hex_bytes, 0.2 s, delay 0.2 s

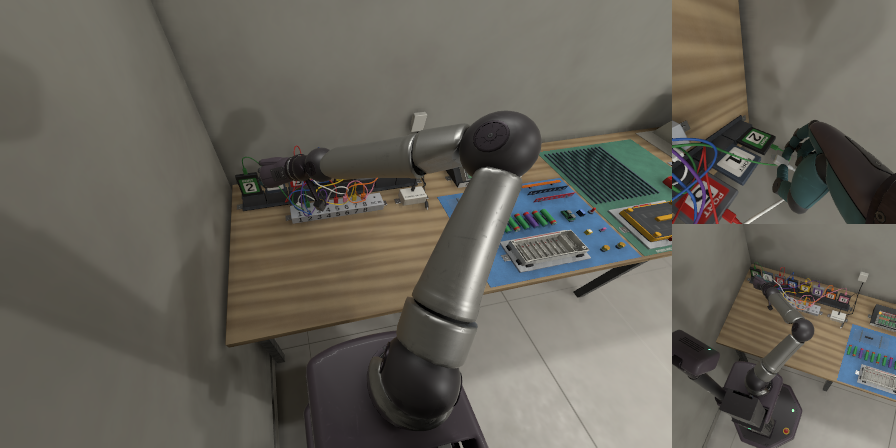R -181 540 602, -22 54 81, -94 11 -34, 1, tips 18 34 106, 19 56 107, 7 45 62, -10 44 56, -22 42 51. Base. Camera 764, 0 79 61, 100 0 0

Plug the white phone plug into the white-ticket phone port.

7A182094784A752854FF78027F87FC805800800800800800800800800800800800800800800
